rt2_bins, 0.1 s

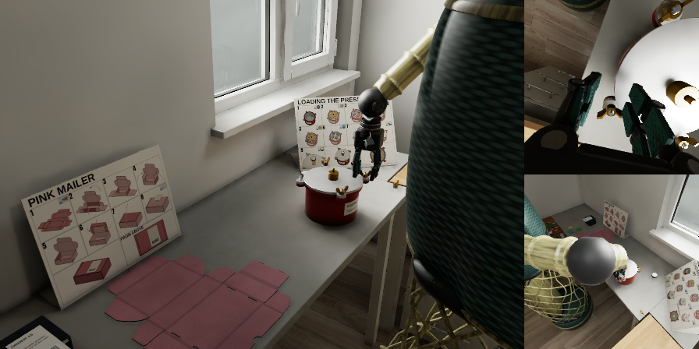R 604 -251 169, 0 -1 -100, 87 49 0, 45. Base. Camera -343 756 810, 76 -49 -44, -54 -84 0

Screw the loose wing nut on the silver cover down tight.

0 133 117 127 128 128 133 153 128 128 128
